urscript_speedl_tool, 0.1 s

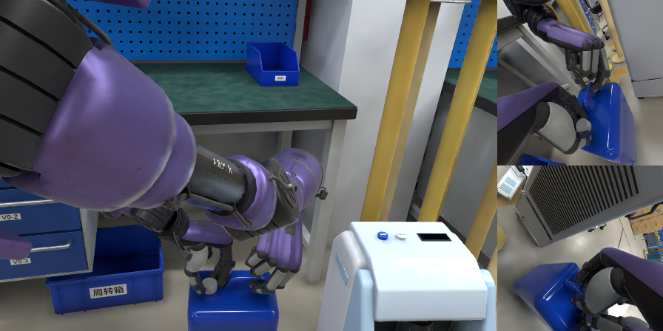R 77 842 941, -47 87 15, 17 26 -95, 14, tips 26 61 216, 41 102 219, 11 99 219, -17 75 98, -39 73 89. L -65 861 933, 0 100 0, -73 0 -69, 34, tips 30 -51 217, 42 -111 219, 10 -111 219, -17 -72 100, -38 -72 90. Camera 1249, 3 46 89, 100 -6 0

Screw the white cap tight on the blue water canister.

speedl(in_tool([0.000, 0.000, 0.000, 0.00, 0.00, 0.00]), a=5) # right
rq_move(255) # right
set_thumb([0.000, 0.000, 0.000]) # right
set_index([0.000, 0.000, 0.000]) # right
set_middle([0.000, 0.000, 0.000]) # right
set_ring([0.000, 0.000, 0.000]) # right
set_little([0.000, 0.000, 0.000]) # right
speedl(in_tool([0.005, -0.002, -0.001, -0.02, -0.02, 0.07]), a=5) # left
rq_move(225) # left
set_thumb([-0.001, 0.170, 0.050]) # left
set_index([0.020, -0.090, 0.030]) # left
set_middle([0.000, -0.080, 0.030]) # left
set_ring([0.005, 0.004, 0.014]) # left
set_little([0.000, 0.000, 0.000]) # left
